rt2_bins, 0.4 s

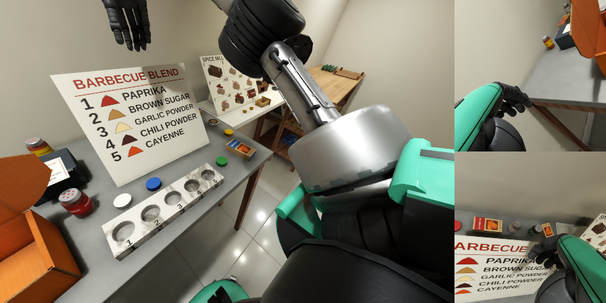R 620 -173 358, -25 13 -96, 85 -45 -28, 76, tips 15 2 124, 21 93 125, 4 93 125, -12 94 122, -27 95 107. L 436 596 172, 19 -16 -97, -74 62 -25, 77, tips 15 -1 124, 21 -93 125, 4 -93 125, -12 -94 122, -28 -95 107. Base. Head -41 35. Camera 129 -58 425, 52 -54 -66, -65 -75 10

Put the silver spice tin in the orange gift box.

0 126 121 124 126 128 130 51 128 128 128 128 128 128 128 128 128 128 128 128 128 128 128 128 128 128 128 128 128 50 128 128 128 128 128 128 128 128 128 128 128 128 128 128 128 128 128 128 128 128
